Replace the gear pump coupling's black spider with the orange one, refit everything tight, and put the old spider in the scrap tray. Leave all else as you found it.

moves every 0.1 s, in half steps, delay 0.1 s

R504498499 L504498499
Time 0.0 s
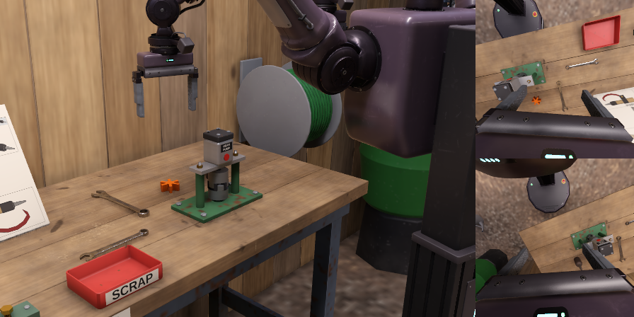C520 R549559575500600500414500449110e628475588 L462579535500600500414500449110e499491471

B501500504
B502499514
R502500500 B504499528
B506498541
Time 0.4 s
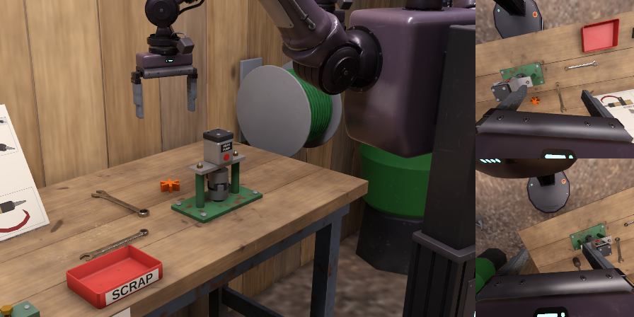C520 R547559574500600500416500446110e626475589 L461579532500600500416500446110e500491469

B508498552
B510497561
B511497568
B511497572
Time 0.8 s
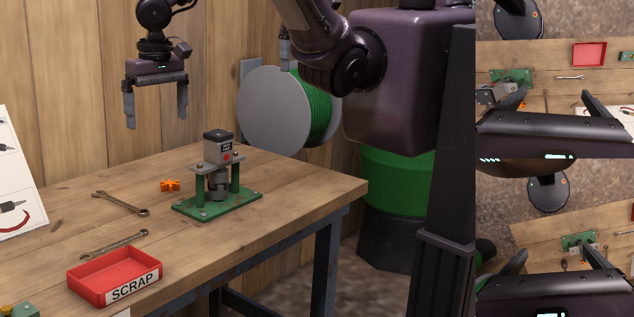C520 R537560568500600500426500433110e614475596 L459579512500600500426500433110e507491458

B511498571
B510498569
B510497565
B509497558
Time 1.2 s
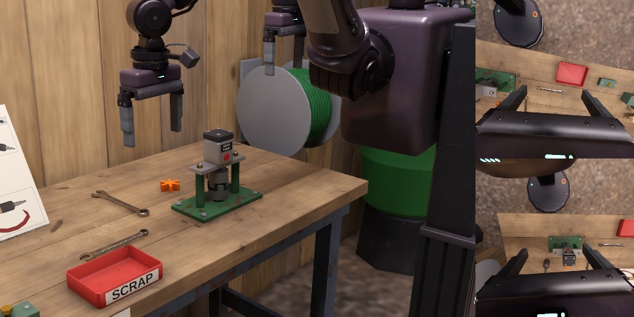C520 R525560558500600500442500418110e594475602 L462579486500600500443500418110e521491444

B507498548
B505499536
B504499524
B502499510
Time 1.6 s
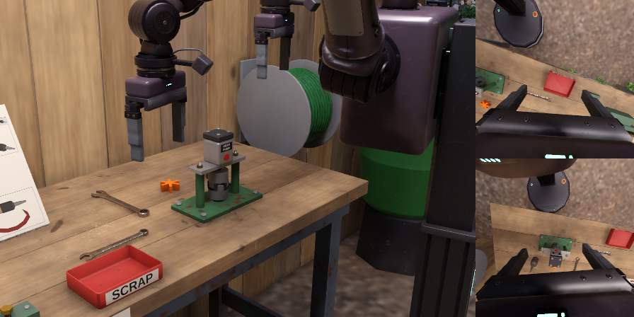C520 R519560550500600500454500411110e580475604 L466579471500600500454500411110e532491436

hold
hold
hold
hold
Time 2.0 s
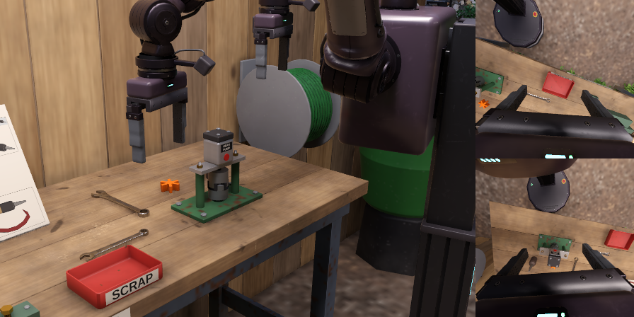C520 R519559550500600500455500411110e578475604 L467579470500600500455500411110e533491436

hold
hold
L504498501502502500500
L504498501504504501500
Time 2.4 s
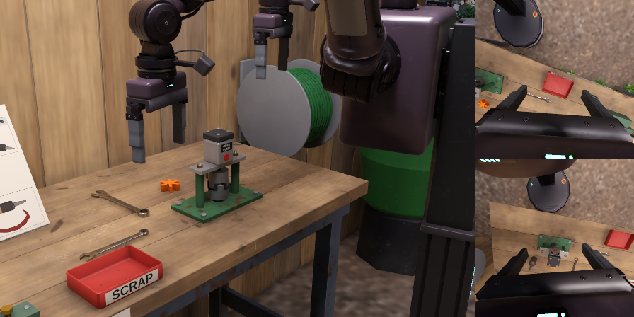C520 R519560550500600500455500411110e578475604 L467579470500600500455500411110e533491436

L504500501506506501500
L502500498508510501500
L502502498510514502500e503520480
L502504500514518502500
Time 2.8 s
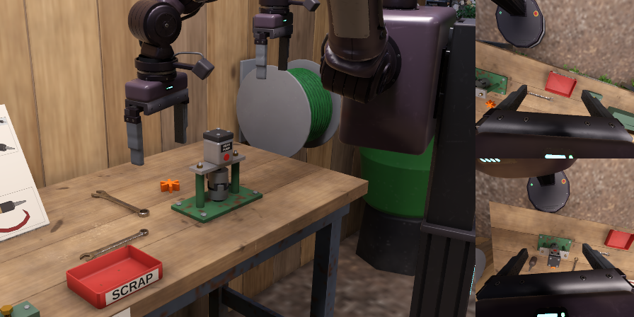C520 R519559550500600500455500411110e578475604 L467579469500600505449505414110e535492434

L502504502515520505500e506528473
L501506504517524505500e505534468
L503508507519528505500e505538468
L502510511521530507500e505544468
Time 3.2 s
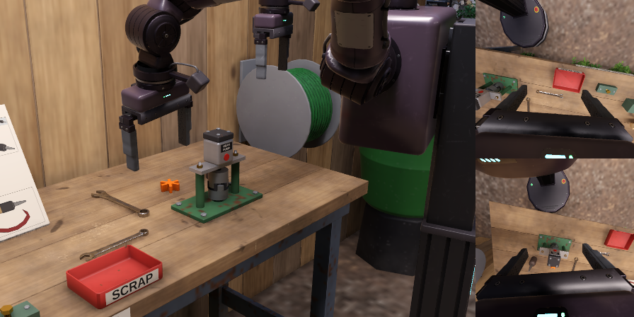C520 R519559550500600500455500411110e578475604 L467581470499598518435514425110e536499427

L501512516523534510500e503548468
L500514524524540512500e499554467
L499514530526544516500e495560469
L500514538527546519500e490562472
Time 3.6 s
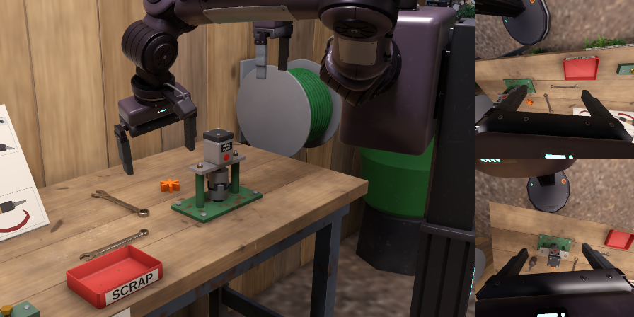C520 R519559550500600500455500411110e578476604 L466584474499593537415519450110e538510420

L500514547527550521500e483566477
L501514555529554523500e474568484
L500512563528556527500e467568489
L501510571527558531500e462564494
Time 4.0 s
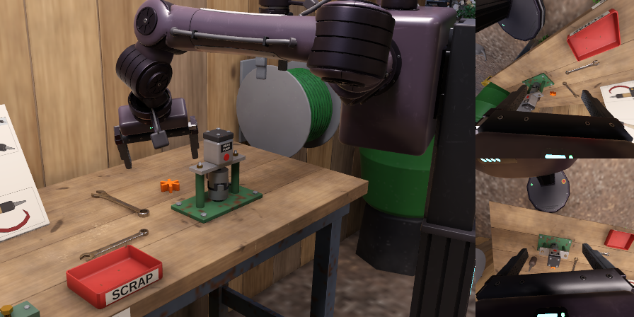C520 R519559550500600500455500411110e578476604 L465587485503583556401510491110e534524415

L504506578527562535500e455562501
L507502584528564537500e447558512
L510496589528566541500e443550517
L512494589525566543500e439536525
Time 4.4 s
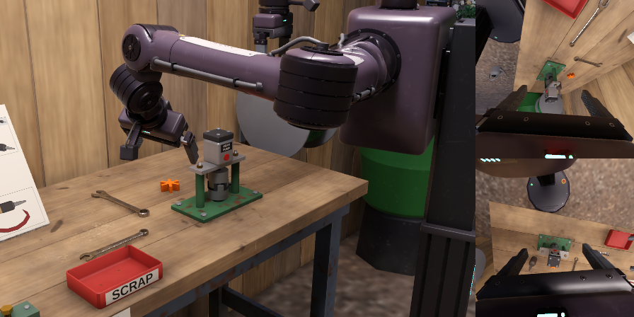C520 R519560550500600500455500411110e578476604 L466589502513571569409480538110e525538415

L514490587523568546500
L520490586523568548500e433520538
Re496500497 L523488583521570548500e434506544
L524490575517570547500e433490550
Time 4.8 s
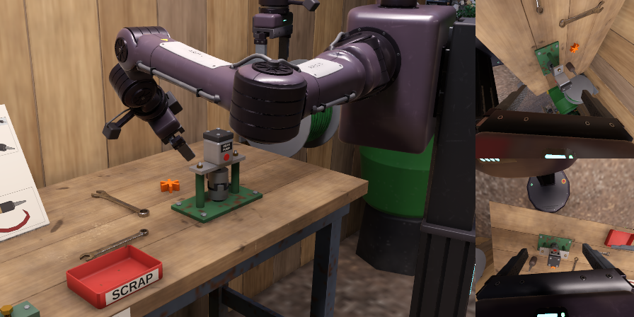C520 R519559550500600500455500411110e578475604 L469587522527565571451446568110e511544422

L526484577515580557500e425474561
L525488571513580559500e433460566
L520496552508570550500e449456565
L516496537503566545500e456450558
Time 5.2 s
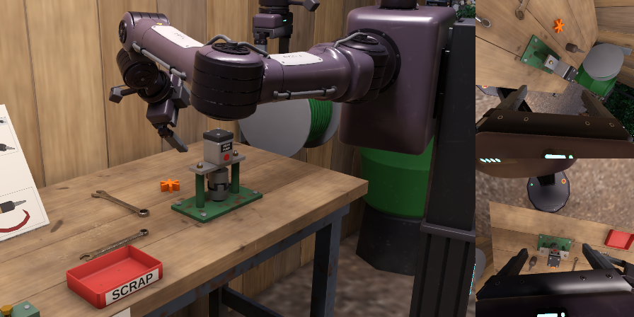C520 R519560550500600500455500411110e578475604 L473586536537571559516432572110e497540434

L510494524501564545500e466442559
L502494514499562544500e477436557
L495492507495558542500e485434554
L490490500492554537500e492436551
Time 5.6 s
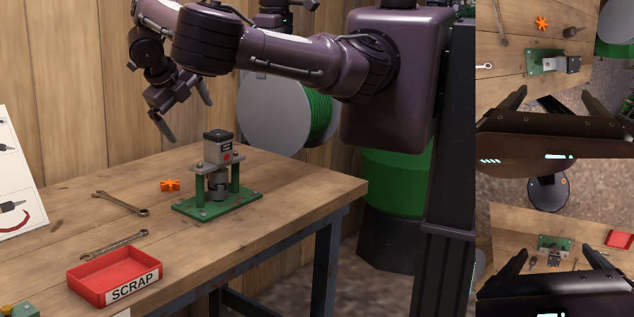C520 R519560550500600500455500411110e578475604 L474585541535584541568447550110e490527446

L485486493490550535500e500432549
L478482486491546533500e509432544
L477480482489542531500e514438541
L477478480487538528500e516444539
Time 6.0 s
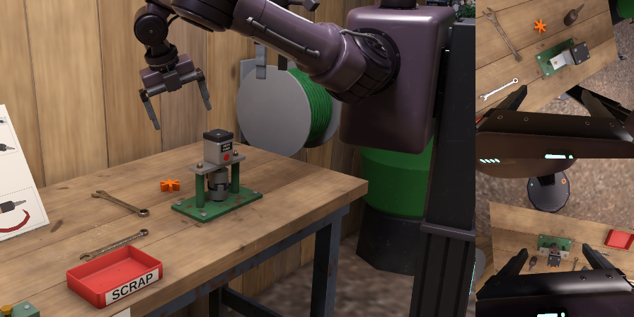C520 R519560550500600500455500411110e578475604 L469582539524594523593471522110e490512456

L475474480486534526500e519448535
L475474480486530522500e521454532
L477474480487524518500e520460528
L481474481490520515500e518466523
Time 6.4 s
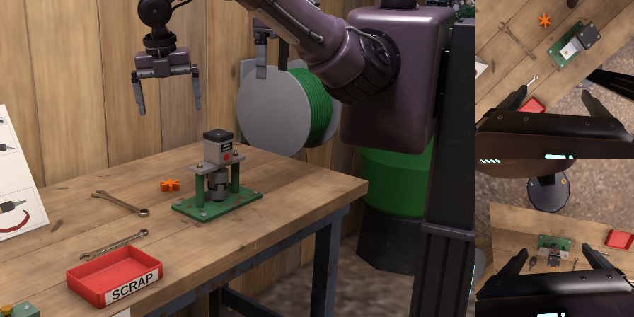C520 R519560550500600500455500411110e578476604 L463577534510599509600490500110e495501463

L484476483490518513500e517472519
L488480486492514511500e514478516
L492486489495508507500e510484512
L497490493495504503500
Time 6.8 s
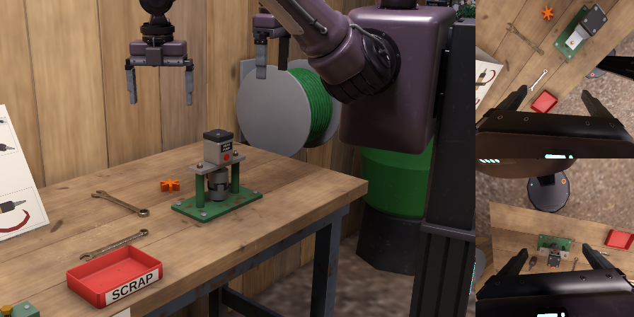C520 R519559550500600500455500411110e578475604 L459572531501600501599499488110e499494466

L500494498498502502500
hold
hold
hold
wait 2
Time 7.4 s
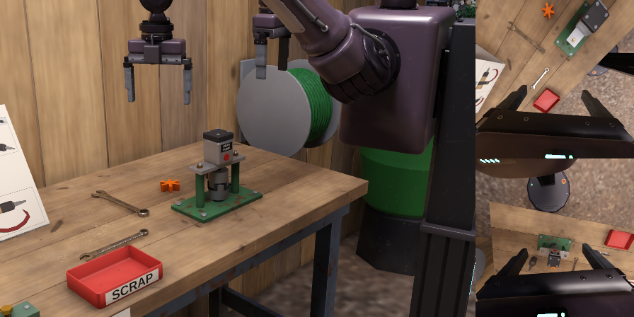C520 R519560550500600500455500411110e578475604 L458572530501600500599500486110e500493467

L506498503
L508496503
hold
L504498501
hold
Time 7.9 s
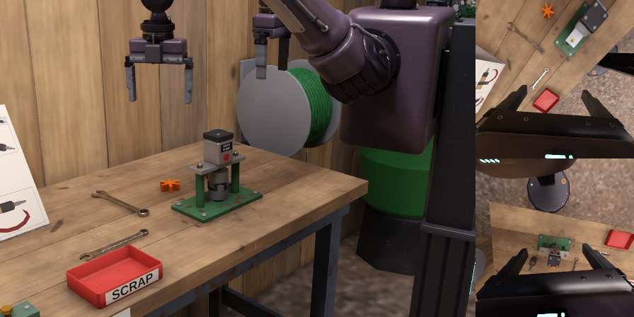C520 R519559550500600500455500411110e578475604 L459571530501600500599499486110e500493467

R504498503500502500460
R501500506500514500460
R496502510500530502460
R493504515500550502500
R491506521500566500460
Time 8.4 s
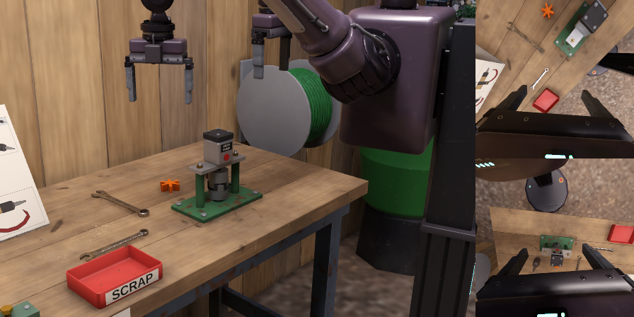C520 R518560551500600500445500417103e577476605 L459571530501600500599499486110e500493467

R488506522498580500460
R488508524500592500460
R488512526500596500464
R488512526500596500500
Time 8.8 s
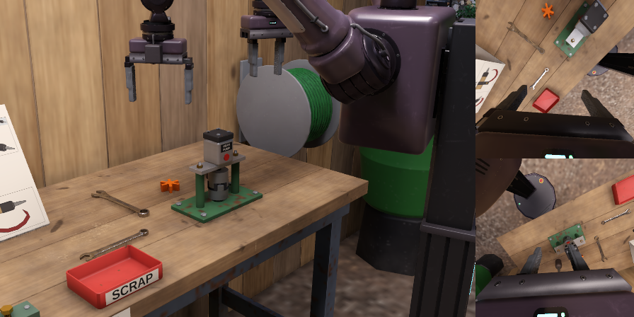C520 R515561556500600500407500463045e573479609 L459571530501600500599499486110e500493467

R488512524500596500500
R488514524500596502500
R490516523500596500500e481520519
R490516523500596500500e491510507
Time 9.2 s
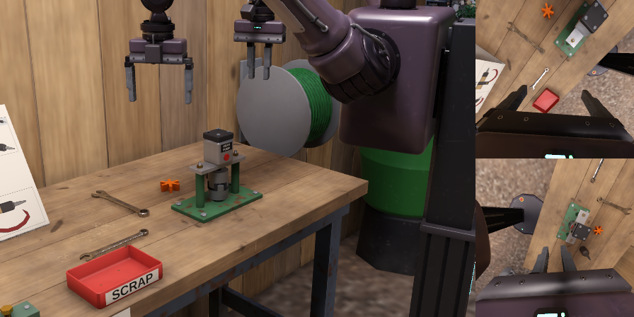C520 R512565561500600500407500536024e567484615 L459571530501600500599499486110e500493467

R490518523502596500500e493508507
R493518521500596500500e486516512
R491520521500596500500e490512509
R491520521500596500500e490512509
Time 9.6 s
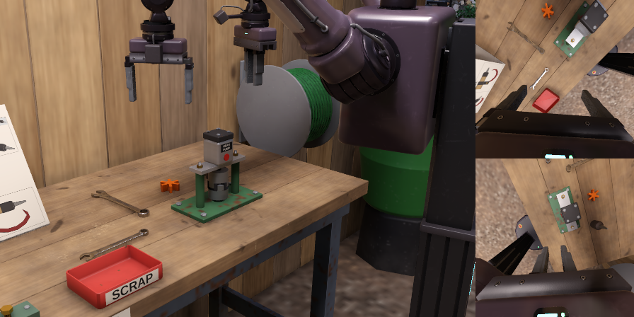C520 R509569566500600500456500590024e565487617 L459571530501600500599500486110e500493467

R491520519500596500500e484518514
R493522519500596500500e489512508
R493522519500596500500e490512509
R493522517500596500500e484520514
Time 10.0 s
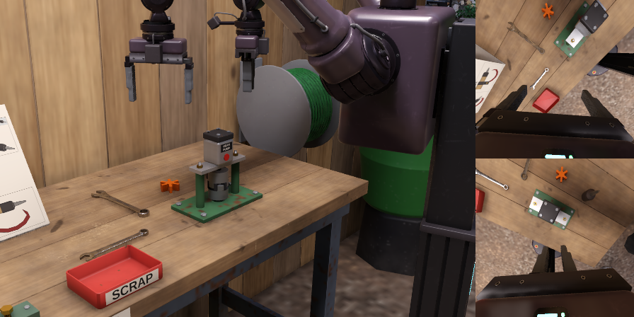C520 R506574570501600500528500596024e563490620 L459571530501600500599499486110e500493467

R493524517502598500500e489514506
R491524517502598500500e489514506
R491524517500596502500e484524514
R493526515500596500500e488518510
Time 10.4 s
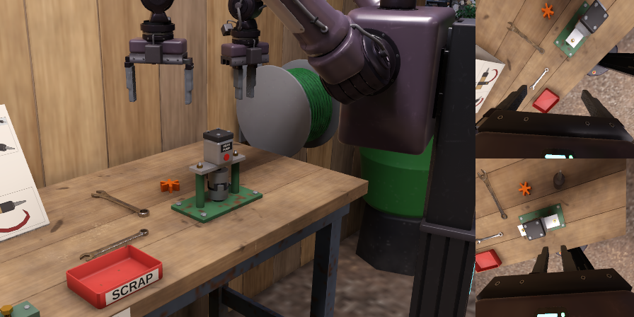C520 R504579574500600500586500551024e561493622 L459571530501600500599499486110e500493467

R495528515500596500500e489514506
R495526515500596500500e486522512
R495528515500598500500e483528516
R494528513500596500500e487518506
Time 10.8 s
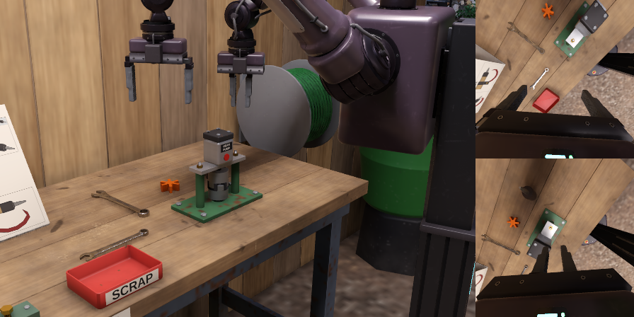C520 R502586577500600500598500479024e558498625 L459571530500600500599500486110e500493467

R494526513500590500500e489514504
R496524512500582500500e489522508
R498522510500570500500e488524510
R499516508500556500500
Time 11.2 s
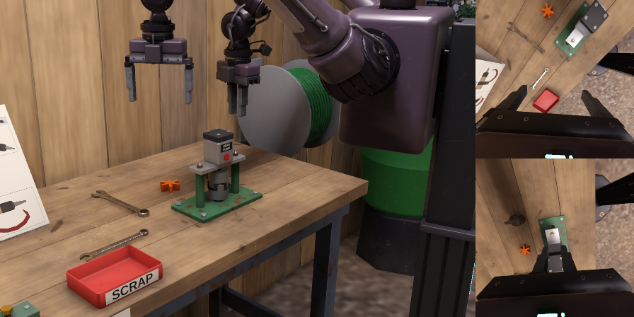C520 R500592580500600500562500422024e556502627 L459571530501600500599499486110e500493467

R499510506500540500500
R499508504500528502500
R502504500500516502500
R504500501
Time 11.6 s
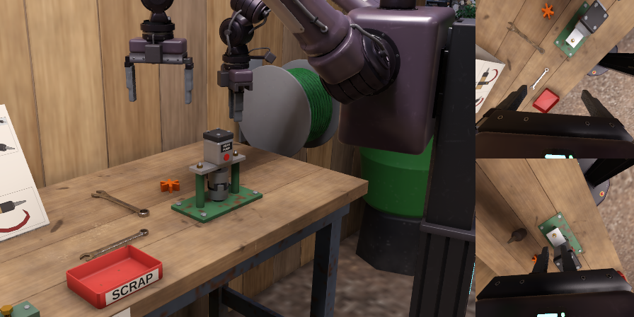C520 R499595582500600500532500405024e554505628 L459571530501600500599499486110e500493467

hold
hold
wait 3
R506498501
hold
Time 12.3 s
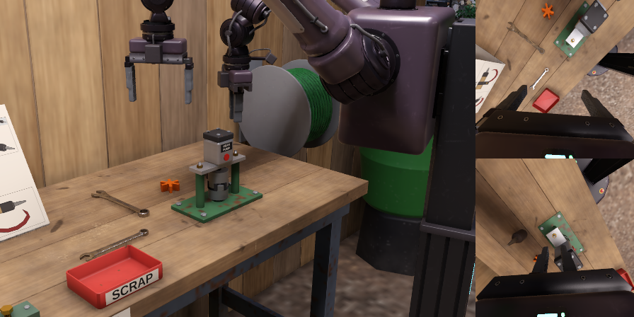C520 R499595582500600500530500405024e555506629 L459571530501600500599499486110e500493467

hold
hold
R504518501
R504538503
R504558503
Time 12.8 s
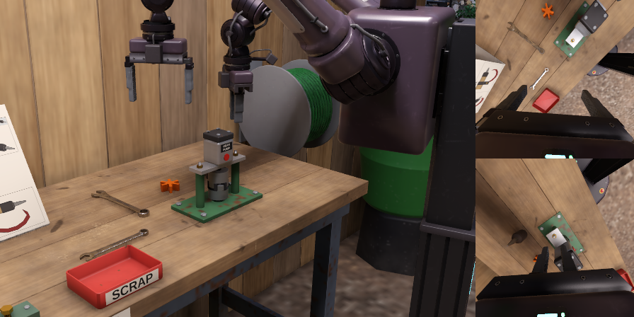C520 R499597582500600500530500405024e554507629 L459571530501600500599499486110e500493467

R502570500500500500500e476532498
R504570501
R504558501
R504542501
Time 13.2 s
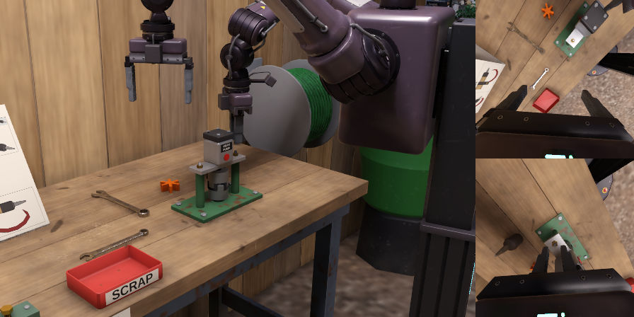C520 R500611582500600500530500405024e550513630 L459571530501600500599499486110e500493467

R502528500
R502512500
hold
hold
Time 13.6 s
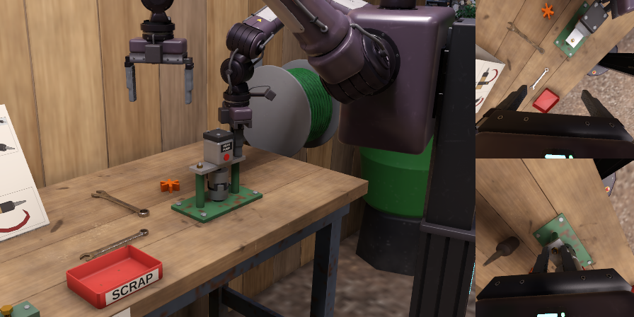C520 R500618582500600500530500405024e548517630 L459571530501600500599499486110e500493467

R504498501500500500476
hold
hold
hold
hold
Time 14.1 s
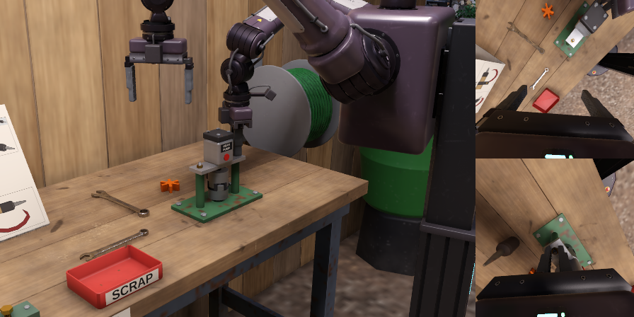C520 R500618582500600500530500405012e548517630 L459571530501600500599499486110e500493467

hold
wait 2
R502500500500452500500e500486490
R502500500500406500500
R502500498500392500500
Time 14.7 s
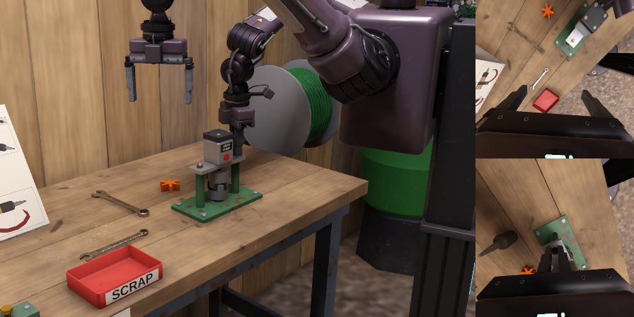C520 R500618582500600500553500415012e548516629 L459571530501600500599499486110e500493467

R502500498500390500500e499472480
R502500498500390500500
R504500499500390500500
R505500497500390500500e502474476
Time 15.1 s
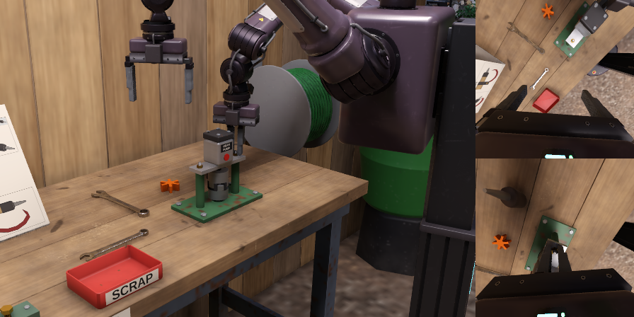C520 R499618582500600500599500483012e548510625 L459571530501600500599499486110e500493467

R505500497500388500500
R507500497500390500500
R507500497500390500500e498488488
R507498497500390500500e498502500
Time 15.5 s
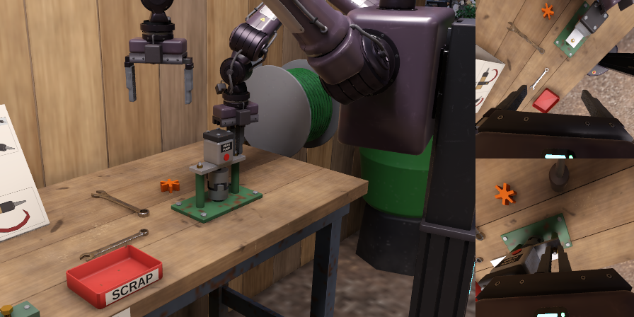C520 R499618582500600500578500563012e549504620 L459571530501600500599499486110e500493467

R508498499500390500500
R508498499500390500500e498502502
R508498499500390500500e497504504
R508498499500390500500e498502500
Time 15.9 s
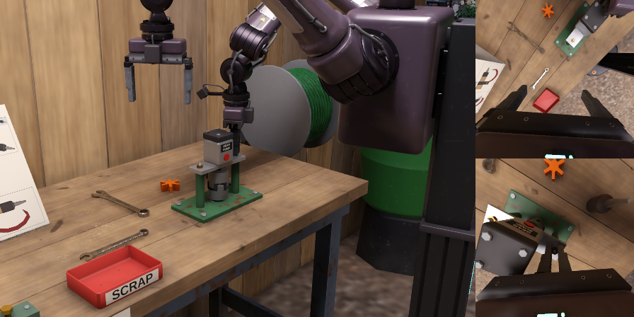C520 R499618582500600500504500600012e549503619 L459571530501600500599499486110e500493467

R508498501500390500500e498504500
R508498501500390498500e496504499
R508498501500390498500e496506499
R508498503500390500500e496504499
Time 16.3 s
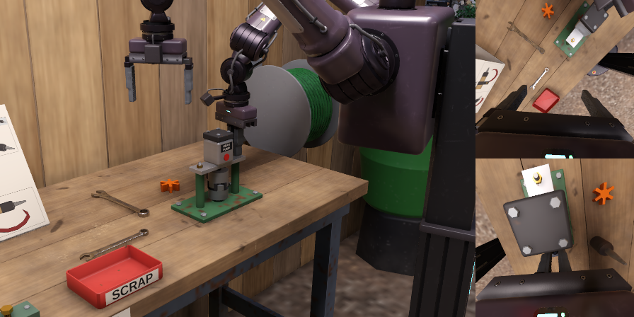C520 R499618582500600500428500569012e549503619 L459571530501600500599499486110e500493467

R508498503502390500500e497500495
R508498503502390500500e496502497
R506498503502390500500e497500493
R506498503502390500500e496502497
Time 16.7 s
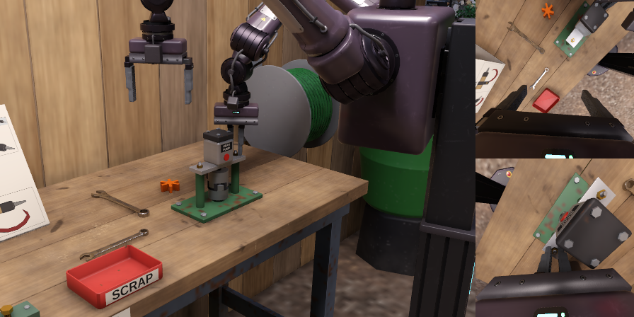C520 R499618582500600500400500491012e549503619 L459571530501600500599499486110e500493467

R505498505502398500500
R503498505500438500500
hold
R504500503502498500500
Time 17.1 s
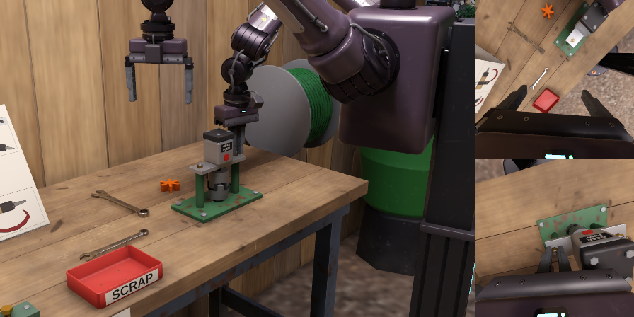C520 R500618582500600500423500437012e550502618 L459571530501600500599499486110e500493467

hold
hold
R504498503500500500510
hold
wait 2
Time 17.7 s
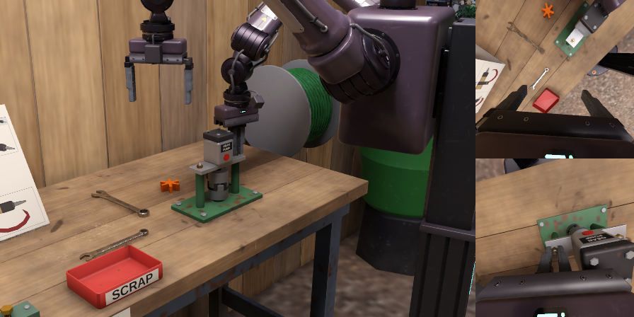C520 R500618582500600500423500436012e550502618 L459571530501600500599499486110e500493467

hold
hold
R502500500
hold
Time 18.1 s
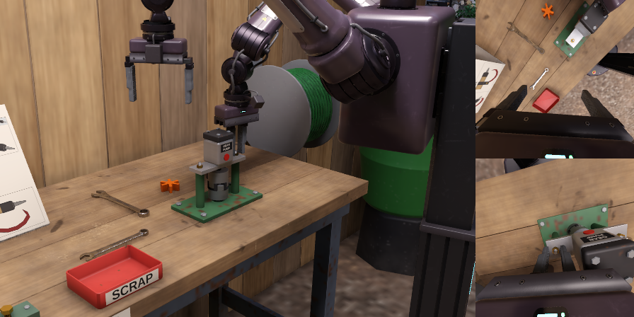C520 R500618582500600500423500436022e550501618 L459571530501600500599499486110e500493467

hold
hold
R504498501500550500500
R504498501500598500500
